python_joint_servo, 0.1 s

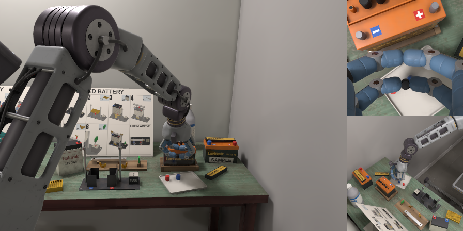R joints -55 28 91 12 37 67, 688 581 85, 14 41 -90, 94 -33 -1, 0, tips 18 -8 130, 18 5 130, -18 12 131, -18 -12 131. Torso joints 213. Camera 565 -303 454, 11 96 -25, 99 -10 4
arm.servo_j([-0.962, 0.485, 1.589, 0.205, 0.642, 1.165])
arm.gripper.move(0.000)
arm.move_thumb(0.018, -0.008, 0.130)
arm.move_index(0.018, 0.005, 0.130)
arm.move_middle(-0.018, 0.012, 0.131)
arm.move_ring(-0.018, -0.012, 0.131)
torso.move(0.213)

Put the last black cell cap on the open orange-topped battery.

arm.servo_j([-1.026, 0.496, 1.523, 0.029, 0.662, 1.513])
arm.move_thumb(0.018, -0.006, 0.130)
arm.move_index(0.018, 0.003, 0.128)
arm.move_middle(-0.018, 0.009, 0.128)
arm.move_ring(-0.018, -0.009, 0.129)
